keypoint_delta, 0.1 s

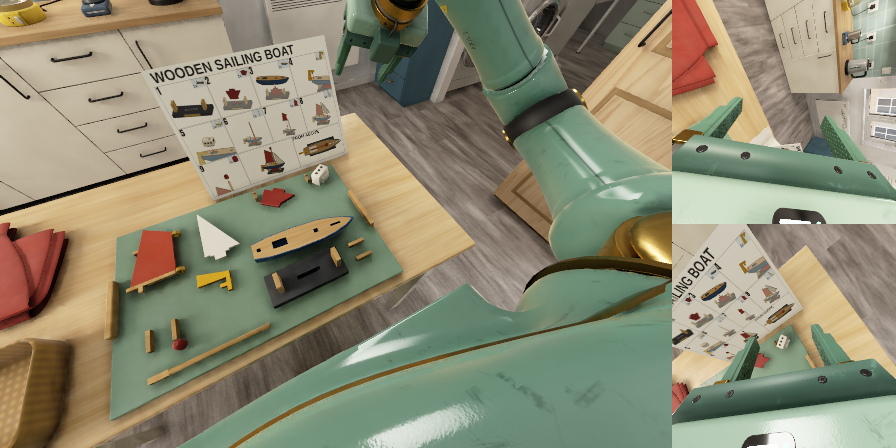R 47 198 462, -23 84 50, 97 21 11, 73. L -589 58 233, -33 65 69, 21 -66 72, 110. Base. Camera 488, 0 84 53, 100 0 0

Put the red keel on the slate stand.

R453536495511527460507501498 L500500500 B500500500
